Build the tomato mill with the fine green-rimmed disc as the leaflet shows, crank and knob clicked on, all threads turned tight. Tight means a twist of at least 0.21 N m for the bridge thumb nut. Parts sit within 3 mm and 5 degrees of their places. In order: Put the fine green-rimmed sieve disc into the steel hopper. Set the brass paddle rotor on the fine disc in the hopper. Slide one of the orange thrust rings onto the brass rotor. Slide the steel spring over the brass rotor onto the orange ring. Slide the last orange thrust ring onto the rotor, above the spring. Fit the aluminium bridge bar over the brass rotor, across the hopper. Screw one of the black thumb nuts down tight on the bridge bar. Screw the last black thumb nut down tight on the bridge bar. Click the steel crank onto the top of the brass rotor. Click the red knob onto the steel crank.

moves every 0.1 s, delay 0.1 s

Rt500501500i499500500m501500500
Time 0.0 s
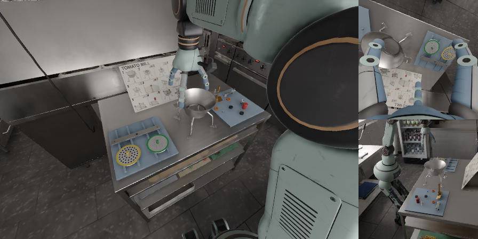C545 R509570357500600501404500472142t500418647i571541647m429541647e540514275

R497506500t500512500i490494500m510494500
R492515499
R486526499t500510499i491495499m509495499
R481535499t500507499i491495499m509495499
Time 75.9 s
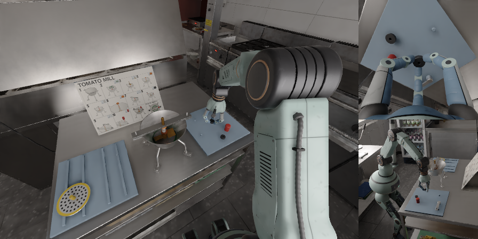C545 R547625378500600500422500563021t500483646i517510646m484510646e547526298

R481452490500462500500t500515493i481489489m519490490
R476456488499463500500
R471460486499463500500
R467465485500463500500
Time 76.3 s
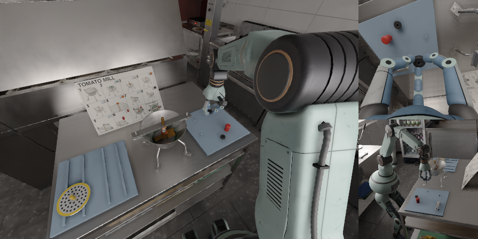C545 R539607374500600500402500517020t500484646i517510646m484510646e544520289

R464469483500463501500
R461473481499463501500
R458477479499463500500
R457482479500464500500
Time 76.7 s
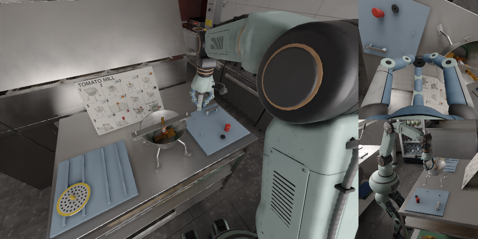C545 R522594366500600500408500461020t500484646i517510646m484510646e541516281

R455486479500463501500
R455489478499463501500
R455493478499463501500
R454495478499463501500
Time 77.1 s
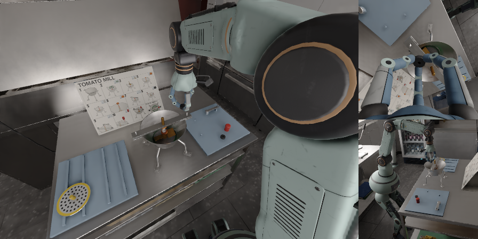C545 R502588357500600500443501418020t500484646i517510646m484510646e536515277

R454498478500464501500
R453500477500463501500
R453502477500463500500
R453504478499463500500
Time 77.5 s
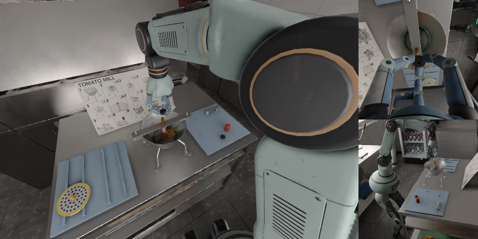C545 R481587347500600501497501400020t500484646i517510646m484510646e530516277

R456505479499465501500
R460506480499468501500
R469506485500475501500
R479505490500483501500
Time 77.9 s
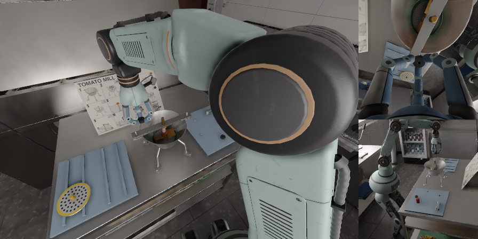C545 R462590338501600500546500411020t500484646i517510646m484510646e523519278

R490502495500492501500
hold
hold
hold
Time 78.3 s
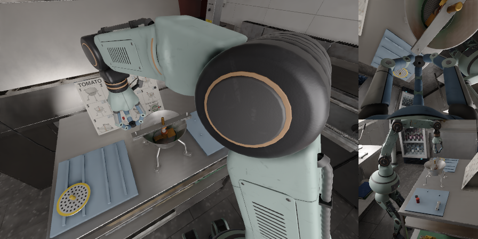C545 R458591336500600500556500417020t500484646i517510646m484510646e522519277

R499509502
R499518503
R500520502
R500518501
